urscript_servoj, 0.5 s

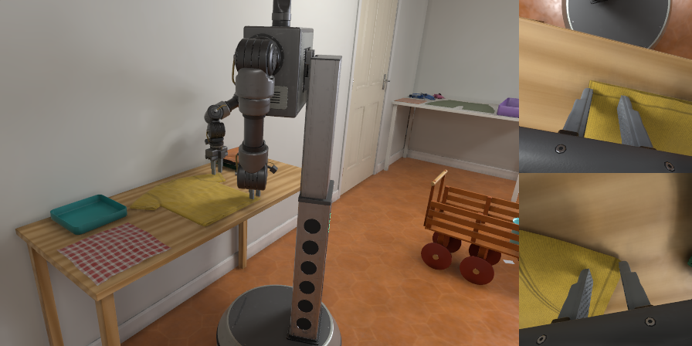R joints 41 43 -77 91 -66 -34 -28, 400 -313 24, 0 0 -100, -42 -91 0, 34. L joints 2 -3 -81 91 13 -95 43, 150 -94 23, 0 1 -100, 43 90 0, 32. Torso joints 906. Base. Camera -201 1343 692, 21 -91 -36, -97 -24 3
servoj([0.7223, 0.7471, -1.3431, 1.5914, -1.1564, -0.5919, -0.4921]) # right
rq_move(176) # right
servoj([0.0302, -0.0568, -1.4193, 1.5962, 0.2219, -1.6643, 0.7578]) # left
rq_move(180) # left
set_torso([0.906])
set_base([0.000, 0.000, 0.0000])

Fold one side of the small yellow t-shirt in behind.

servoj([0.7152, 0.7417, -1.3459, 1.5716, -1.1378, -0.5912, -0.5123]) # right
servoj([0.0268, -0.0586, -1.4147, 1.5767, 0.2205, -1.6458, 0.7544]) # left
set_base([0.000, 0.000, -0.0001])
